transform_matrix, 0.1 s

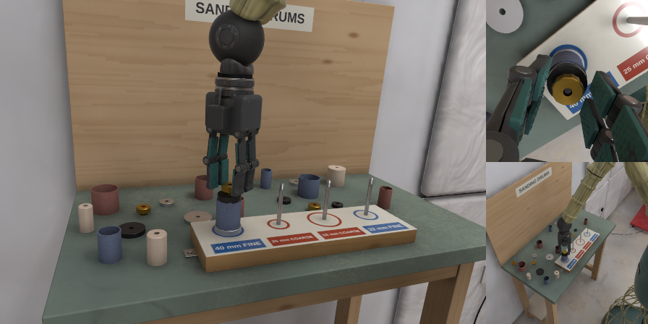R 632 -145 985, 0 0 -100, -98 -22 0, 41. Camera 198 245 1180, 69 -67 -27, -68 -73 5
matrix: 0.219 -0.976 -0.004 0.632 -0.976 -0.219 0.003 -0.145 -0.004 0.003 -1.000 0.985; gripper: 0.041

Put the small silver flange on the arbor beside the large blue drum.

matrix: 0.219 -0.976 -0.004 0.632 -0.976 -0.219 0.003 -0.145 -0.004 0.003 -1.000 0.993
